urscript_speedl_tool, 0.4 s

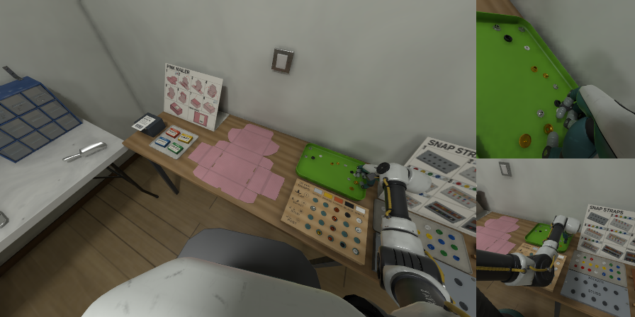R 562 664 360, -1 100 0, 11 0 99, 12, tips 18 28 106, 17 67 108, 6 43 74, -10 40 66, -21 39 59. Base. Camera 1498, 0 80 60, 100 1 0

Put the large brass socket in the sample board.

speedl(in_tool([-0.011, 0.014, 0.009, 0.00, 0.00, 0.00]), a=5)
rq_move(220)
set_thumb([0.000, 0.000, 0.000])
set_index([0.000, 0.000, 0.000])
set_middle([0.000, 0.000, 0.000])
set_ring([0.000, 0.000, 0.000])
set_little([0.000, 0.000, 0.000])
set_base([0.000, 0.000, 0.000])
